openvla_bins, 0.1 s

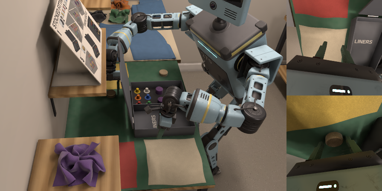R -183 -18 1654, 1 96 27, 99 -4 10, 72. L 72 158 1297, -21 72 66, 8 -66 75, 46. Base. Camera 1126, 3 -74 -67

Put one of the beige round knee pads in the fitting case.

128 128 128 128 128 128 155 128 128 128 128 128 128 105 128 128 128
